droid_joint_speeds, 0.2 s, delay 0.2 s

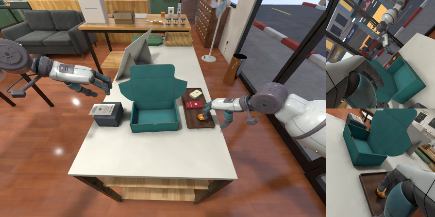R joints 57 66 -37 123 67 -58 0, 612 -257 866, 4 0 -100, 71 71 3, 65, tips 21 15 153, 30 101 154, 6 101 154. L joints 84 76 -53 117 116 -49 -61, 637 263 1027, 35 -22 -91, -8 96 -26, 40, tips 22 -28 153, 30 -88 155, 6 -88 154. Torso joints 421. Base. Head 0 47. Camera 220 0 1373, 68 0 -73, 0 -100 0

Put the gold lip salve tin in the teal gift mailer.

[0.22, -0.25, -0.11, -0.14, -0.09, -0.17, -0.23, 0.43, 0.000, 0.000, 0.000, 0.000, 0.000, 0.000, 0.000, 0.000, 0.000, 0.00, 0.01, 0.00, 0.02, -0.01, 0.01, 0.02, 0.67, 0.000, 0.000, 0.000, 0.000, 0.000, 0.000, 0.000, 0.000, 0.000, 0.000, 0.000, 0.000, 0.00, 0.00, 0.00]
